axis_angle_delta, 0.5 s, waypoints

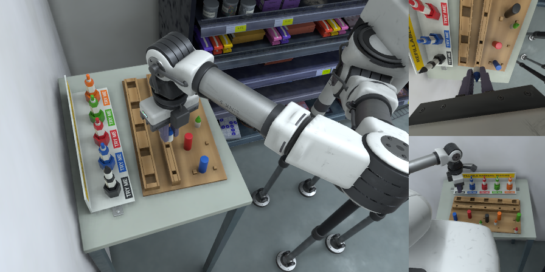R 679 -13 167, -1 0 -100, -94 -35 1, 16. Base. Camera 787 392 776, -25 -52 -82, -95 28 11

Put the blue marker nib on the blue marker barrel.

position: 13.1 -3.6 -0.3; rotation: 0.01 -0.02 1.00 22.6; gripper: 0.8
